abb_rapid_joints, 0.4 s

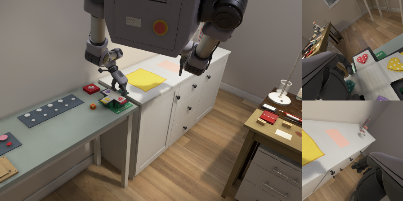R joints 28 -15 59 161 51 -170, 623 -14 195, 0 0 -100, 100 0 0, 96, tips 15 -12 123, 26 105 124, 5 106 125, -16 106 122, -40 102 103. L joints 12 15 61 51 -88 -113, 375 309 59, -1 0 -100, 17 99 0, 28, tips 16 -18 109, 24 -76 110, 5 -45 63, -12 -43 56, -28 -40 51. Torso joints 777. Base. Camera -777 -267 872, 80 25 -55, 36 -93 10
T_ROB_R: MoveAbsJ [27.9,-14.5,59.0,161.4,51.0,-170.4], vmax, fine, tool0;
T_ROB_R: g_MoveTo 96.0;
T_ROB_R: Set_thumb [15.0,-12.0,123.1];
T_ROB_R: Set_index [25.9,105.4,124.4];
T_ROB_R: Set_middle [5.0,106.3,125.3];
T_ROB_R: Set_ring [-16.1,106.2,121.7];
T_ROB_R: Set_little [-39.7,102.0,103.2];
T_ROB_L: MoveAbsJ [12.3,15.3,60.9,50.5,-87.8,-113.2], vmax, fine, tool0;
T_ROB_L: g_MoveTo 28.2;
T_ROB_L: Set_thumb [15.9,-17.7,108.8];
T_ROB_L: Set_index [23.6,-76.5,109.7];
T_ROB_L: Set_middle [5.0,-45.3,62.9];
T_ROB_L: Set_ring [-11.8,-42.9,55.9];
T_ROB_L: Set_little [-27.8,-40.5,51.0];
Set_torso [776.6];
Set_base [0.0,0.0,0.0];

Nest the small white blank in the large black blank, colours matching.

T_ROB_L: MoveAbsJ [13.0,15.0,58.6,50.2,-86.8,-114.4], vmax, fine, tool0;
T_ROB_L: g_MoveTo 12.9;
T_ROB_L: Set_thumb [16.9,-23.8,107.6];
T_ROB_L: Set_index [22.6,-70.6,107.8];
T_ROB_L: Set_middle [5.0,-44.5,63.5];
T_ROB_L: Set_ring [-11.6,-42.6,55.8];
T_ROB_L: Set_little [-27.6,-40.6,51.0];
Set_base [0.1,0.0,0.0];
